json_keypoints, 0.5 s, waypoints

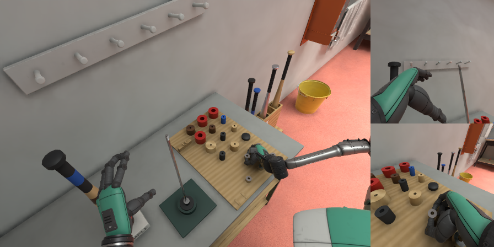R 526 -286 13, 49 26 -83, 45 -89 -1, 9, tips 17 29 106, 18 62 108, 6 44 72, -10 40 63, -21 39 57. L 541 162 412, 55 -71 -44, -66 -5 -75, 96, tips 15 12 123, 21 -106 124, 4 -106 125, -13 -107 122, -28 -104 102. Base. Camera 265 175 839, 57 -35 -75, -63 -77 -11
{"right": {"points": [466.9, -317.1, 112.5, 519.2, -273.1, 12.8, 532.2, -299.0, 12.4], "thumb": [17.3, 28.8, 106.4], "index": [18.0, 61.9, 107.8], "middle": [6.4, 43.8, 71.6], "ring": [-10.1, 40.1, 63.4], "little": [-21.4, 39.4, 57.4]}, "left": {"points": [475.7, 247.2, 464.7, 502.9, 158.7, 368.8, 579.7, 164.3, 455.6], "thumb": [15.0, 12.0, 123.1], "index": [21.1, -105.7, 124.2], "middle": [4.0, -106.2, 125.3], "ring": [-12.6, -106.9, 121.5], "little": [-28.2, -104.4, 102.2]}, "base": [0.0, 0.0, 0.000]}

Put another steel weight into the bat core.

{"right": {"points": [466.3, -317.1, 131.5, 520.6, -277.1, 31.8, 529.6, -294.9, 31.5], "thumb": [18.0, 36.9, 102.8], "index": [19.9, 51.8, 102.7], "middle": [6.5, 43.8, 66.7], "ring": [-10.0, 40.1, 58.7], "little": [-20.8, 39.8, 53.6]}, "left": {"points": [475.7, 247.1, 464.8, 502.9, 158.6, 368.9, 579.7, 164.2, 455.7], "index": [21.1, -105.6, 124.2]}}
